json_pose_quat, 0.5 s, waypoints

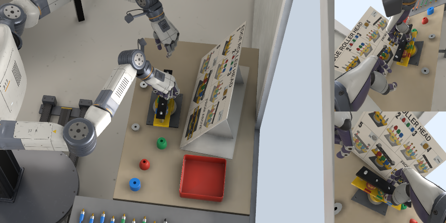R 625 119 111, 0 0 -100, 100 0 0, 31, tips 15 24 125, 24 70 125, 6 69 126, -10 40 66, -22 39 60. L 600 289 137, 0 0 -100, -73 68 0, 19, tips 15 -23 124, 15 -71 125, 6 -43 74, -10 -40 66, -22 -39 60. Base. Camera 798 -1005 1768, -8 53 -84, 99 13 -1
{"right": {"position": [0.625, 0.119, 0.111], "rotation": [0.001, 0.706, 0.708, -0.001], "gripper": 0.031, "thumb": [0.015, 0.024, 0.125], "index": [0.024, 0.070, 0.125], "middle": [0.006, 0.069, 0.126], "ring": [-0.010, 0.040, 0.066], "little": [-0.022, 0.039, 0.060]}, "left": {"position": [0.600, 0.289, 0.137], "rotation": [0.001, 0.401, -0.916, -0.002], "gripper": 0.019, "thumb": [0.015, -0.023, 0.124], "index": [0.015, -0.071, 0.125], "middle": [0.006, -0.043, 0.074], "ring": [-0.010, -0.040, 0.066], "little": [-0.022, -0.039, 0.060]}, "base": [0.000, 0.000, 0.000]}

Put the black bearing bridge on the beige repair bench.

{"right": {"position": [0.625, 0.119, 0.121], "rotation": [0.000, 0.704, 0.710, 0.000], "gripper": 0.012, "thumb": [0.017, 0.046, 0.119], "index": [0.022, 0.058, 0.123], "middle": [0.006, 0.057, 0.122], "ring": [-0.010, 0.040, 0.061], "little": [-0.021, 0.040, 0.056]}, "left": {"position": [0.600, 0.288, 0.137], "gripper": 0.015, "thumb": [0.015, -0.027, 0.124], "index": [0.015, -0.068, 0.124], "middle": [0.006, -0.044, 0.074], "ring": [-0.010, -0.041, 0.066], "little": [-0.021, -0.039, 0.059]}, "base": [0.000, 0.000, 0.001]}
